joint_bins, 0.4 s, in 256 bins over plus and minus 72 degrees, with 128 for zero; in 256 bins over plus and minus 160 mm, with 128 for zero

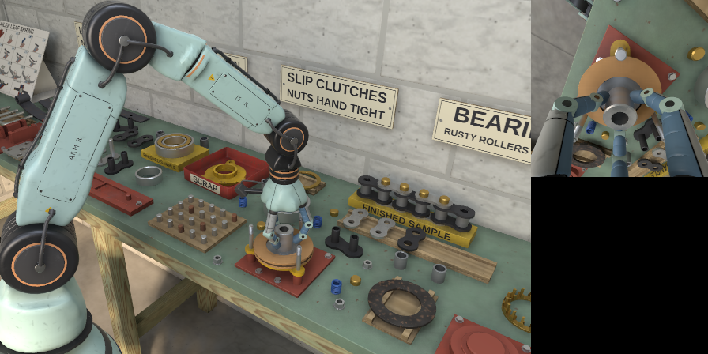R joints 31 14 109 7 48 -35, 371 -224 79, 0 -1 -100, 100 0 0, 35, tips 0 -24 146, 22 12 146, -23 14 146. Torso joints 160. Base. Camera -337 -685 707, 71 51 -49, 59 -81 0

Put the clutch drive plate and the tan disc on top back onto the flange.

128 128 128 128 128 128 116 128 105 131 151 142 132 105 141 132 128 128 128 128
